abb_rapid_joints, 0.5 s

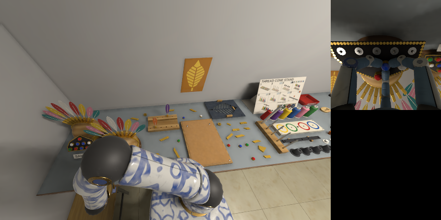R joints -76 44 15 118 -83 63 99, 264 396 917, 79 0 -62, 31 86 40, 16, tips 0 -17 131, 14 7 131, -14 7 132. Torso joints 586. Base. Camera 18 143 1609, 67 -7 -74, -11 -99 0
MoveAbsJ [-76.3,44.3,14.9,118.2,-83.2,63.0,98.9], vmax, fine, tool0;
g_MoveTo 15.9;
Set_thumb [0.0,-16.6,131.4];
Set_index [14.0,7.5,131.4];
Set_middle [-13.6,7.2,131.7];
Set_torso [586.1];
Set_base [0.0,0.0,0.0];

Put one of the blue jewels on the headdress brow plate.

MoveAbsJ [-76.4,44.4,14.9,118.2,-83.2,63.0,98.9], vmax, fine, tool0;
g_MoveTo 22.8;
Set_thumb [0.0,-20.6,131.8];
Set_index [16.9,9.3,132.1];
Set_middle [-16.7,9.1,132.2];
Set_base [0.1,0.0,0.0];
